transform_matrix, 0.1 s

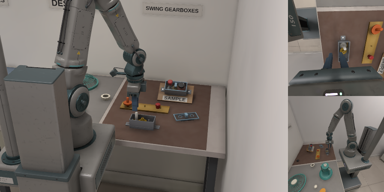R 308 -182 119, 1 0 -100, 100 3 1, 22. Base. Camera -931 -413 856, 87 14 -48, 16 -99 0
matrix: -0.027 1.000 0.009 0.308 1.000 0.028 -0.004 -0.182 -0.005 0.009 -1.000 0.119; gripper: 0.022
base: 0.000 0.000 0.000

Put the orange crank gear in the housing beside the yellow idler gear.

matrix: -0.027 1.000 0.009 0.313 1.000 0.028 -0.004 -0.180 -0.005 0.009 -1.000 0.119
